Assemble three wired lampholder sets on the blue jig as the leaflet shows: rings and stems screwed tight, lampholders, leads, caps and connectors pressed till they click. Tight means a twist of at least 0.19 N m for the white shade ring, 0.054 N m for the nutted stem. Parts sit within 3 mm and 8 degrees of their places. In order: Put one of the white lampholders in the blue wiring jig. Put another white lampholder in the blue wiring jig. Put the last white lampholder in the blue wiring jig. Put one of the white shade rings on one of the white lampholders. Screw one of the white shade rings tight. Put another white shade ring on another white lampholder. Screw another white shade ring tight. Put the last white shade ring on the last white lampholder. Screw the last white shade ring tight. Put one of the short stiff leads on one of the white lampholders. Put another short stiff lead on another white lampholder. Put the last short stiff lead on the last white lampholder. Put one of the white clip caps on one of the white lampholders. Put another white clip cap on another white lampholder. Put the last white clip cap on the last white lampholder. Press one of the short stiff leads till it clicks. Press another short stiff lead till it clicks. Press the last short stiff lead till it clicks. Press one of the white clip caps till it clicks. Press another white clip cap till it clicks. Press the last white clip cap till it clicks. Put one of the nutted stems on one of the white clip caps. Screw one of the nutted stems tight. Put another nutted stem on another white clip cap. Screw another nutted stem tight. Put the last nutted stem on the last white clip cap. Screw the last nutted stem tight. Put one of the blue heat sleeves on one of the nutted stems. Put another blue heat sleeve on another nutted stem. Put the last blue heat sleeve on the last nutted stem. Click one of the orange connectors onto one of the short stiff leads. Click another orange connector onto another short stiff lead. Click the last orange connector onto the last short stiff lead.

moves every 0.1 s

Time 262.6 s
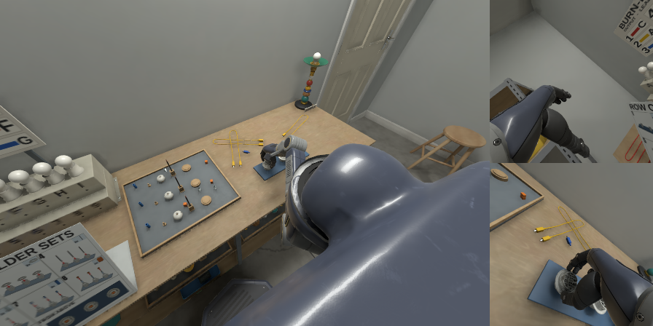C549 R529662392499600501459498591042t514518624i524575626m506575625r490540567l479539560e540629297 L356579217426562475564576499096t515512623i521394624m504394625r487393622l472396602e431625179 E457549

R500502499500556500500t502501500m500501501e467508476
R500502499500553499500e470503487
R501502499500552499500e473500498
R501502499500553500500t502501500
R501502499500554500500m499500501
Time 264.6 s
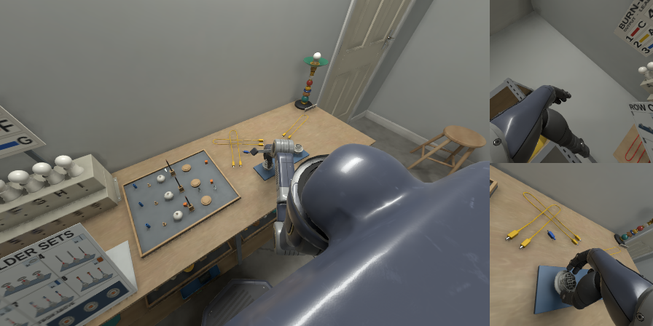C549 R529660392500600502481499598042t515519624i524575626m506575625r490540567l479539560e534631291 L356579217426562475564576499096t515512623i521394624m504394625r487393622l472396602e431625179 E457549

R502500500500444501500e535490523
R503500500500443501500
R502500500500441501500
R501499500500440501500
R502498499500441501500
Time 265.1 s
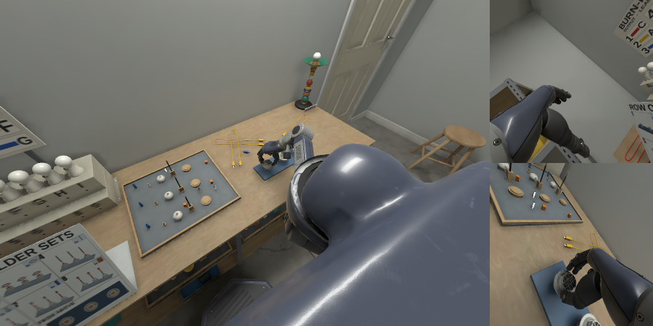C549 R529661392499600501404499528042t515518624i524575626m506575625r490540567l479539560e550622310 L356579217426562475564577499096t515512623i521394624m504394625r487393622l472396602e431625179 E457549

R502497499500458501500
R501497499499482501500
hold
hold
R501504499
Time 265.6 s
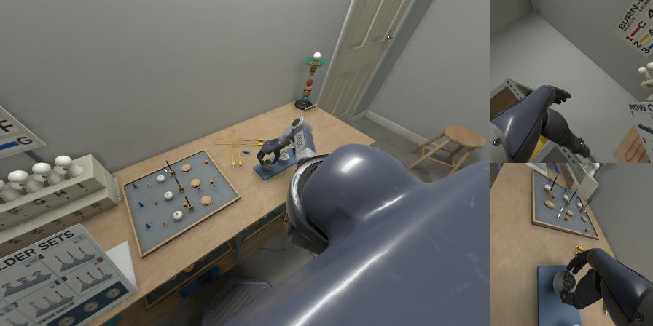C549 R529660392498600500400498501042t515519624i524575626m506575625r490540567l479539560e553614320 L356579217426562475564577499096t515512623i521394624m504394625r487393622l472396602e432625179 E457549

R501508499500505500500
R500506499500524500500
R500502499500546499500
R501502498500557500500
R501502498500558500500e478527451
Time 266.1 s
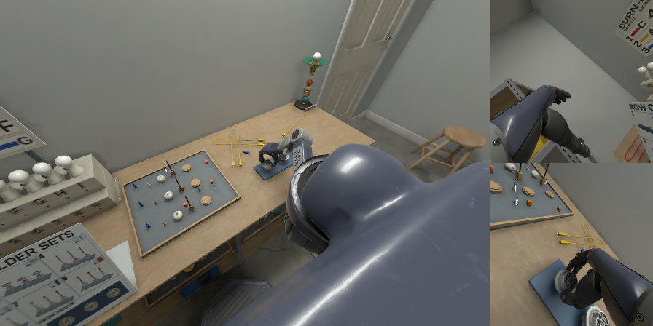C549 R529662392498600501423498564042t514518624i524575626m506575625r490540567l479539560e547625306 L356579217426562475564576499096t515512623i521394624m504394625r487393622l472396602e431625179 E457549

R500502499500558500500
R500501500500557500500m500500501e473514467
R500501500500554500500t502500500e469509477
R501501499500552499500e470505487
R501502499500552499500e472501497
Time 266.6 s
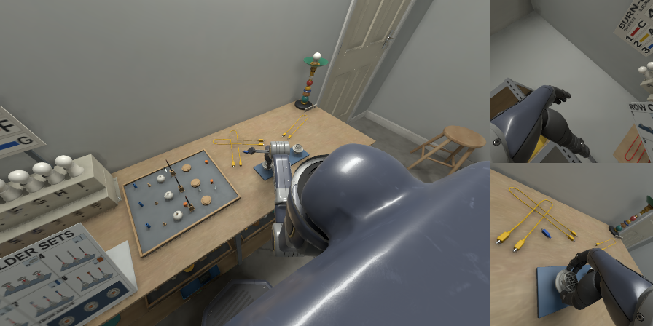C549 R529662392500600502513498599042t515518624i524575626m507575625r490540567l479539560e533631290 L356579217426562475564576499096t515512623i521394624m504394625r487393622l472396602e431625179 E457549

R502502499500553500500e472498507
R501502499500554500500
R501502499499557499500
R502504499499548499500t499500500
R501508499500525500500
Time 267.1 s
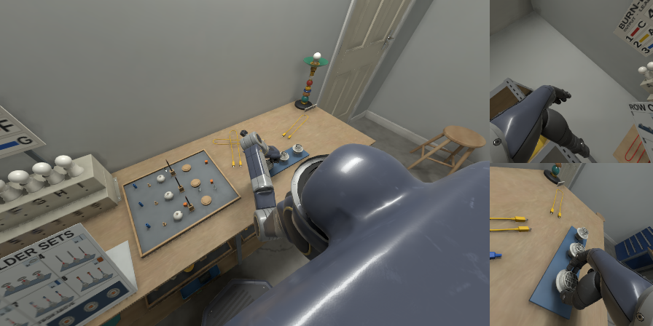C549 R529662392502600502586497551042t514518624i524575626m507576625r490540567l479539560e521628301 L356579217426562475564576499096t515512623i521394624m504394625r487393622l472396602e432625179 E457549

R502513497499508500500m499500501
R502517496
R502520497498504501500t502501500
R502520497498511501500
R501519496497517501500
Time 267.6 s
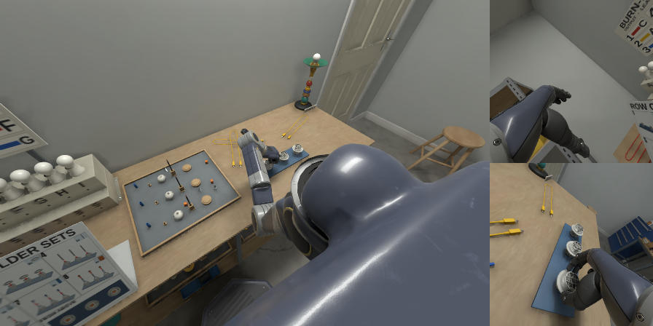C549 R529663394503600504591496540043t513518624i524575626m507576624r490540567l479539560e519626305 L356580217426562475564576499096t515512623i521394624m504394625r487393622l472396602e432625180 E457549

R501519496497520501500t503501501
R502519496498520502500m499499503
R502519496498520502500
R501519495497516502500t506502501
R501519495497509501500
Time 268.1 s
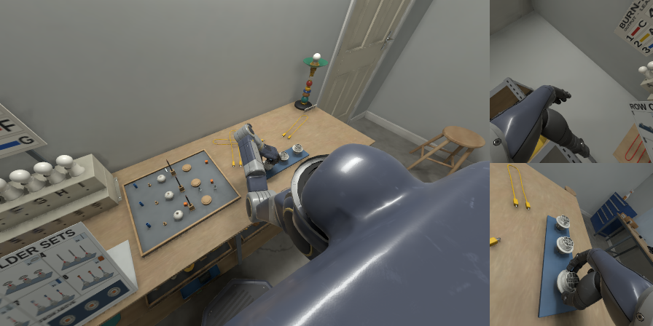C549 R529662394504600502599496511043t512518624i524575626m507577625r490540567l479539560e515621313 L356580217426562475564576499096t515512623i521394624m504394625r487393622l472396602e432625180 E457549

R501516495t507502501m498498503
R501509495498502502500t508502501
R502501495t508501501
R502494496m497497502
R501488497t504501500
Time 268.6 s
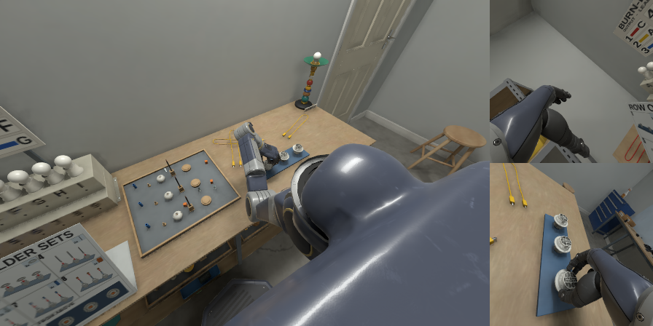C549 R529660392503600500600497510041t519519625i524575626m505575628r490540567l479539560e515621312 L356579217426562475564576499096t515512623i521394624m504394625r487393622l472396602e431625178 E457549

R501483498t499500499m500499499
R501486498t496499500m501501498
R501493499t495499500m502501498
Rt497499500
Rm501501499
hold
